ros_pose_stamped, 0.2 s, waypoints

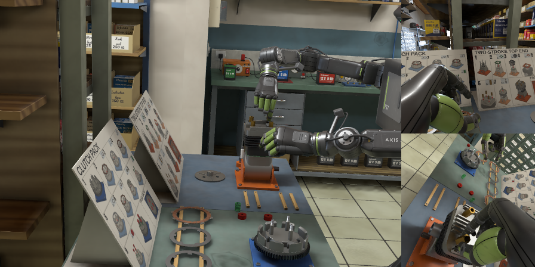R 499 -35 223, 1 -1 -100, 13 99 0, 1, tips 14 34 124, 16 57 125, 7 43 73, -9 40 65, -21 39 59. L 539 305 216, 46 -63 -63, -86 -15 -48, 15, tips 15 -26 124, 15 -68 125, 6 -43 74, -10 -40 66, -21 -39 60. Base. Camera 733 1591 611, 0 -96 -27, -100 -1 5
right_pose: {position: {x: 0.4994, y: -0.0350, z: 0.2227}, orientation: {x: 0.067, y: 0.998, z: -0.003, w: 0.007}}
right_gripper: {position: 0.0011}
right_thumb: {thumb_x: 0.0144, thumb_y: 0.0342, thumb_z: 0.1238}
right_index: {index_x: 0.0161, index_y: 0.0573, index_z: 0.1254}
right_middle: {middle_x: 0.0067, middle_y: 0.0432, middle_z: 0.0730}
right_ring: {ring_x: -0.0095, ring_y: 0.0405, ring_z: 0.0646}
right_little: {little_x: -0.0210, little_y: 0.0389, little_z: 0.0587}
left_pose: {position: {x: 0.5395, y: 0.3049, z: 0.2160}, orientation: {x: 0.627, y: -0.648, z: 0.429, w: 0.057}}
left_gripper: {position: 0.0152}
left_thumb: {thumb_x: 0.0148, thumb_y: -0.0256, thumb_z: 0.1244}
left_index: {index_x: 0.0151, index_y: -0.0684, index_z: 0.1254}
left_middle: {middle_x: 0.0061, middle_y: -0.0432, middle_z: 0.0739}
left_ring: {ring_x: -0.0097, ring_y: -0.0400, ring_z: 0.0656}
left_little: {little_x: -0.0214, little_y: -0.0391, little_z: 0.0597}
base: {forward: 0.0000, left: 0.0000, turn_left: 0.000}

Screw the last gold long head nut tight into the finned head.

right_pose: {position: {x: 0.4995, y: -0.0352, z: 0.2240}, orientation: {x: 0.251, y: 0.968, z: 0.000, w: 0.008}}
right_gripper: {position: 0.0000}
right_thumb: {thumb_x: 0.0178, thumb_y: 0.0565, thumb_z: 0.1160}
right_index: {index_x: 0.0200, index_y: 0.0368, index_z: 0.1163}
right_middle: {middle_x: 0.0067, middle_y: 0.0432, middle_z: 0.0700}
right_ring: {ring_x: -0.0100, ring_y: 0.0405, ring_z: 0.0619}
right_little: {little_x: -0.0205, little_y: 0.0389, little_z: 0.0560}
left_pose: {position: {x: 0.5395, y: 0.3047, z: 0.2160}, orientation: {x: 0.627, y: -0.648, z: 0.429, w: 0.056}}
left_gripper: {position: 0.0154}
left_thumb: {thumb_x: 0.0152, thumb_y: -0.0253, thumb_z: 0.1247}
left_index: {index_x: 0.0147, index_y: -0.0686, index_z: 0.1253}
left_middle: {middle_x: 0.0061, middle_y: -0.0432, middle_z: 0.0737}
left_ring: {ring_x: -0.0097, ring_y: -0.0400, ring_z: 0.0657}
left_little: {little_x: -0.0210, little_y: -0.0392, little_z: 0.0591}
base: {forward: -0.0001, left: 0.0002, turn_left: 0.000}
